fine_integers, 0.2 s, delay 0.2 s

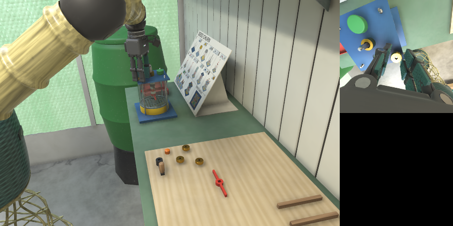R 650 90 193, 0 0 -100, -65 -76 0, 32. Base. Camera 445 -900 555, 26 84 -47, 94 -33 -6
65021,8984,19337,-29465,10883,20,3250,0,0,0

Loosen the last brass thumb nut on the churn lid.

64997,8989,19389,-22985,21404,42,3252,-3,4,1
